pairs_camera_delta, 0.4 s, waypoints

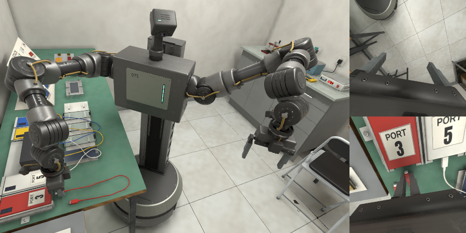R -429 280 764, -14 79 60, -40 -60 69, 11. L 300 147 696, -14 79 60, 95 27 -14, 110. Base. Camera 765, 14 -79 -60

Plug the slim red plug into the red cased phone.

R: position x=-2 y=+1 z=-1 rotation rx=+0.0 ry=+0.0 rz=+0.0 grip=-11 | L: position x=+0 y=+0 z=+0 | base forward=+0 left=+0 turn_left=+0.0
